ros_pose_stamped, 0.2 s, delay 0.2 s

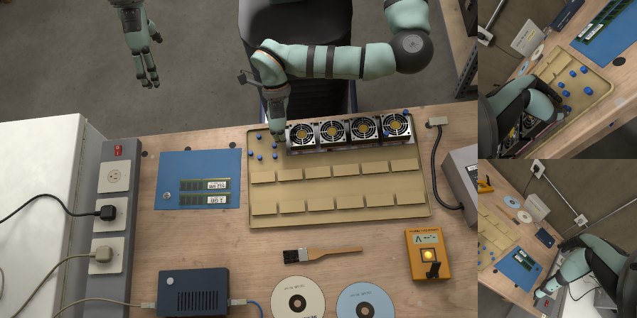R 446 -234 1245, 0 0 -100, 100 0 0, 81, tips 13 -10 103, 18 89 104, 3 90 105. L 449 -41 906, 0 0 -100, -100 -9 0, 8, tips 13 -25 104, 13 -54 105, 5 -37 63. Camera 932 75 1900, -38 -20 -90, -3 98 -20
right_pose: {position: {x: 0.4461, y: -0.2338, z: 1.2450}, orientation: {x: -0.707, y: -0.707, z: 0.001, w: 0.001}}
right_gripper: {position: 0.0806}
right_thumb: {thumb_x: 0.0126, thumb_y: -0.0103, thumb_z: 0.1033}
right_index: {index_x: 0.0178, index_y: 0.0890, index_z: 0.1043}
right_middle: {middle_x: 0.0034, middle_y: 0.0896, middle_z: 0.1053}
left_pose: {position: {x: 0.4494, y: -0.0412, z: 0.9062}, orientation: {x: 0.740, y: -0.673, z: -0.002, w: 0.001}}
left_gripper: {position: 0.0076}
left_thumb: {thumb_x: 0.0131, thumb_y: -0.0249, thumb_z: 0.1042}
left_index: {index_x: 0.0129, index_y: -0.0537, index_z: 0.1051}
left_middle: {middle_x: 0.0053, middle_y: -0.0366, middle_z: 0.0626}

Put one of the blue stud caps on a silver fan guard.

right_pose: {position: {x: 0.4462, y: -0.2340, z: 1.2449}, orientation: {x: -0.707, y: -0.707, z: 0.001, w: 0.001}}
left_pose: {position: {x: 0.4464, y: -0.0414, z: 0.9067}, orientation: {x: 0.740, y: -0.673, z: -0.002, w: 0.001}}
left_gripper: {position: 0.0075}
left_thumb: {thumb_x: 0.0130, thumb_y: -0.0251, thumb_z: 0.1035}
left_index: {index_x: 0.0128, index_y: -0.0539, index_z: 0.1051}
left_middle: {middle_x: 0.0052, middle_y: -0.0366, middle_z: 0.0632}
